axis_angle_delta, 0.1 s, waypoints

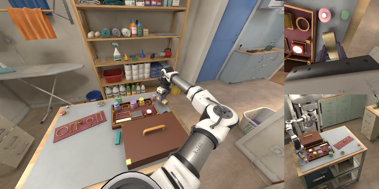R 747 -317 81, 1 1 -100, 43 -90 0, 31. Base. Camera 253 -22 569, 76 -20 -62, -26 -97 0

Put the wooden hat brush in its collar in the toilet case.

position: -0.6 6.2 4.7; rotation: -0.01 0.00 1.00 14.0; gripper: 2.0
base: 0.0 0.0 0.0
